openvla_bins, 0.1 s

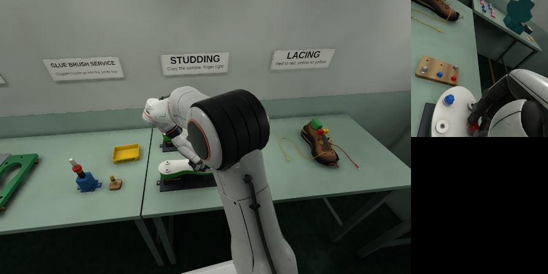R -28 121 798, 0 74 67, 95 21 -23, 0, tips 18 56 175, 35 81 178, 8 72 175, -14 59 80, -31 59 73. Base. Camera 761, 0 -75 -67

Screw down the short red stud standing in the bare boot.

127 128 128 128 156 153 0 129 129 128 128 128 128 128 128 128 128 128 128 128 128 128 128 128 128
